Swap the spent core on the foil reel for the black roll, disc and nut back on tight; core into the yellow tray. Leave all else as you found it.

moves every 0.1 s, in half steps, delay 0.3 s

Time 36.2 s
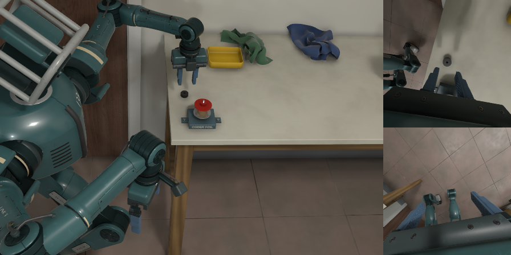C545 R492754432501600500469500405110e441712377 L517784589500600500598500519038e451744623

L541496412500506500500
L536504424500504500500
L527504444500504500500
L516502465
L506502485
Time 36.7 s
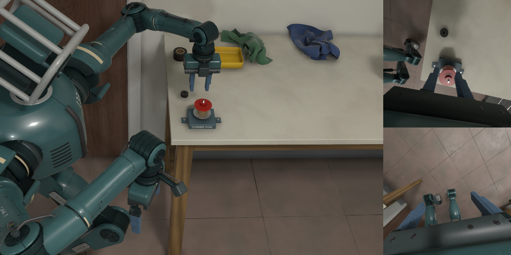C545 R492754432500600500469500405110e441712377 L527775568500600500599500512038e472742617

L502502497
hold
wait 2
L500516500
L499532502
L499536502
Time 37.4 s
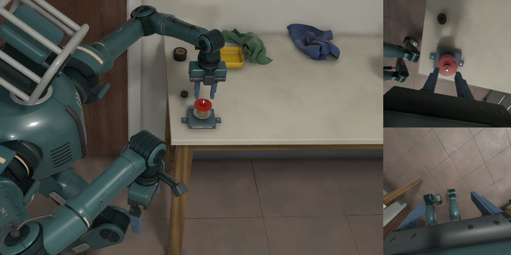C545 R492754432501600500469500405110e441712377 L530776561500600500599500511038e480742612

L500528500
L500514500
hold
hold
L500500500500502500478
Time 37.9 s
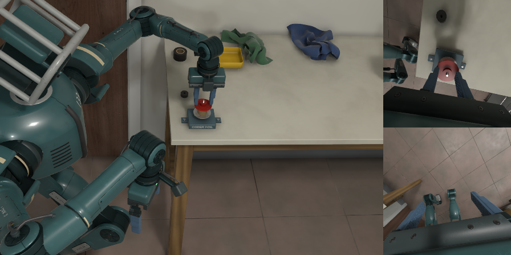C545 R492754432500600500469500405110e441713377 L530783561500600500599500511038e479743613

hold
hold
hold
hold
hold
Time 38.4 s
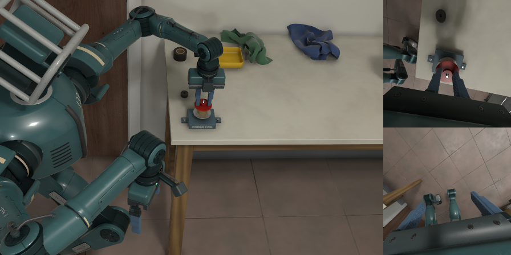C545 R492754432500600500469500405110e441713377 L530783561500600500600500510022e478743613

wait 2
L502480501
L502458501
L502450504e506486494
L504454512e501486498
L513476536
L522500560
